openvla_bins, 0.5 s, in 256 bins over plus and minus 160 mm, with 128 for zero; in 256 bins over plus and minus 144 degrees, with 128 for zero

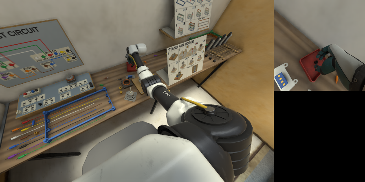R -49 -252 848, -2 55 84, -57 -69 44, 24, tips 15 27 124, 24 66 125, 6 66 125, -10 40 66, -22 39 59. Base. Head -29 55. Camera 1429, 2 -54 -84

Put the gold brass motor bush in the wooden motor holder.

129 106 95 128 128 128 63 128 128 128 128 128 128 128 128 128 128 128 128 128 128 128 128 128 128 128 128
